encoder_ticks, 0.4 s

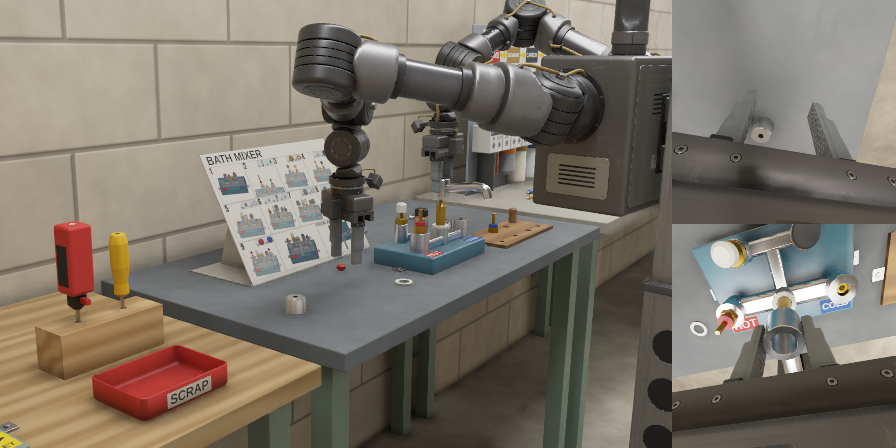R joints 118 -2 -116 101 -59 23 7, 470 -2 998, 0 0 -100, 10 -99 0, 38. L joints 115 59 -128 127 -70 1 -127, 401 391 921, 1 0 -100, -98 19 -1, 56. Torso joints 727. Base. Camera -585 1430 1304, 68 -70 -22, -72 -70 1
3390,2024,732,3191,1377,2306,2123,38,3360,2721,595,3493,1255,2057,602,56,727,0,0,2048

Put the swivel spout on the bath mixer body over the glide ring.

3388,2020,728,3196,1382,2300,2097,29,3360,2721,595,3493,1255,2057,602,56,727,0,0,2048
